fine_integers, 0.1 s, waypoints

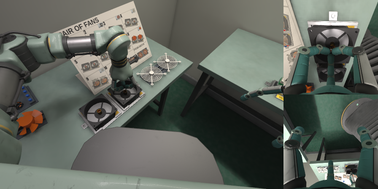R 297 -356 195, 0 0 -100, -24 97 0, 142, tips 0 -82 147, 71 41 147, -71 41 147. L 474 120 54, 0 0 -100, -16 -99 0, 7, tips 0 12 132, 10 -5 132, -10 -5 132. Base. Camera 97 4 543, 57 5 -82, 8 -100 0
29725,-35642,19487,-3736,31168,1,14210,0,-8183,14668,7069,4080,14674,-7070,4080,14674,47395,11975,5440,-31316,2490,19,702,0,1183,13198,1003,-520,13210,-1012,-524,13229,0,0,0

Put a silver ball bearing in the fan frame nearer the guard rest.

29738,-35674,19474,-3723,31157,-78,14210,0,-8180,14669,7068,4079,14675,-7068,4079,14675,46830,11748,3940,-31403,2382,53,0,0,572,12713,436,-212,12844,-340,-1,12719,7,-4,-1
